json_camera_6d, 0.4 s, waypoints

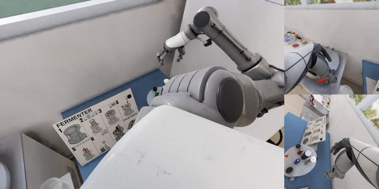R 144 -170 688, 2 48 88, -99 10 -4, 69, tips 12 9 134, 26 94 135, 7 93 135, -11 44 71. L -526 336 359, 14 7 99, 97 19 -15, 18, tips 16 -27 122, 18 -75 123, 7 -47 80, -11 -43 71. Base. Head -64 52. Camera 1612, 0 -61 -79
{"right": {"position": [0.144, -0.170, 0.688], "rotation": [0.102, 0.871, -0.480, -0.995, 0.097, -0.035], "gripper": 0.069, "thumb": [0.012, 0.009, 0.134], "index": [0.026, 0.094, 0.135], "middle": [0.007, 0.093, 0.135], "ring": [-0.011, 0.044, 0.071]}, "left": {"position": [-0.526, 0.336, 0.359], "rotation": [0.203, -0.978, 0.042, 0.970, 0.195, -0.147], "gripper": 0.018, "thumb": [0.016, -0.027, 0.122], "index": [0.018, -0.075, 0.123], "middle": [0.007, -0.047, 0.080], "ring": [-0.011, -0.043, 0.071]}, "base": [0.000, 0.000, 0.000], "head": [-1.118, 0.908]}

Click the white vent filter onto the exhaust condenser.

{"right": {"position": [0.150, -0.215, 0.674], "rotation": [0.157, 0.918, -0.366, -0.987, 0.163, -0.013], "gripper": 0.088, "thumb": [0.010, -0.001, 0.134], "index": [0.026, 0.104, 0.135], "middle": [0.007, 0.103, 0.135], "ring": [-0.011, 0.044, 0.070]}, "left": {"position": [-0.526, 0.336, 0.358], "rotation": [0.203, -0.978, 0.042, 0.970, 0.195, -0.147], "gripper": 0.017, "thumb": [0.016, -0.027, 0.122], "index": [0.018, -0.075, 0.123], "middle": [0.007, -0.047, 0.080], "ring": [-0.011, -0.044, 0.071]}, "base": [0.000, 0.000, 0.000], "head": [-1.115, 0.907]}
